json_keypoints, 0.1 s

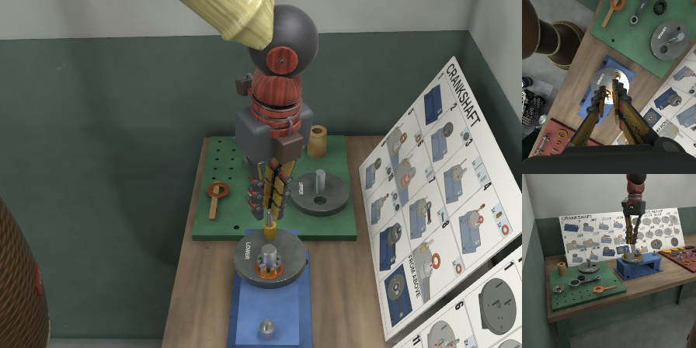R 584 -141 184, -8 11 -99, 97 23 -5, 13. Camera 418 -713 743, 21 74 -64, 95 -31 -4
{"arm": {"points": [593.5, -154.2, 303.1, 568.3, -145.1, 185.0, 600.4, -137.6, 183.4]}}

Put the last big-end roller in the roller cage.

{"arm": {"points": [599.7, -113.8, 306.4, 573.5, -110.7, 188.2, 601.1, -93.9, 187.0]}}
